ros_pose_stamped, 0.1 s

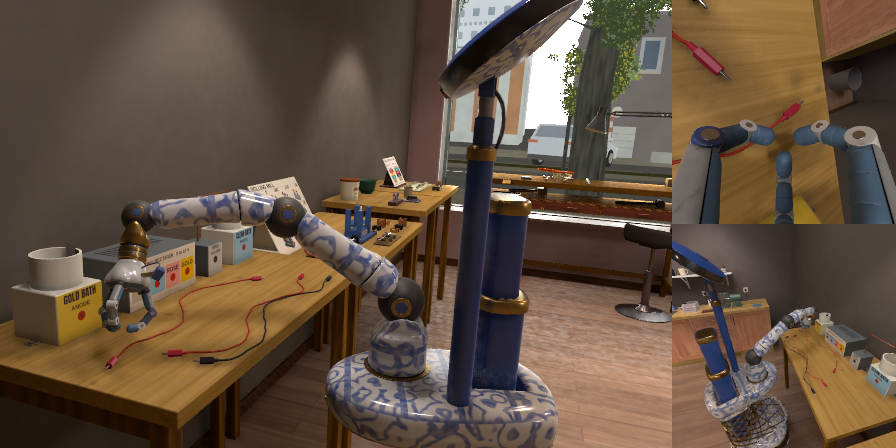R 658 192 914, -1 51 -86, 86 44 25, 24, tips 0 -20 133, 17 10 132, -17 10 133. Base. Camera 207 1230 1374, 1 -98 -20, -100 -2 4
pose: {position: {x: 0.6578, y: 0.1919, z: 0.9142}, orientation: {x: -0.479, y: -0.836, z: -0.229, w: 0.136}}
gripper: {position: 0.0240}
thumb: {thumb_x: 0.0000, thumb_y: -0.0198, thumb_z: 0.1327}
index: {index_x: 0.0172, index_y: 0.0103, index_z: 0.1325}
middle: {middle_x: -0.0173, middle_y: 0.0103, middle_z: 0.1325}
base: {forward: 0.0000, left: 0.0000, turn_left: 0.000}

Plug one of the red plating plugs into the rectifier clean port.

pose: {position: {x: 0.6582, y: 0.1953, z: 0.9132}, orientation: {x: -0.477, y: -0.837, z: -0.231, w: 0.137}}
gripper: {position: 0.0246}
thumb: {thumb_x: 0.0000, thumb_y: -0.0196, thumb_z: 0.1326}
index: {index_x: 0.0174, index_y: 0.0104, index_z: 0.1326}
middle: {middle_x: -0.0174, middle_y: 0.0104, middle_z: 0.1326}
base: {forward: 0.0000, left: -0.0001, turn_left: 0.000}
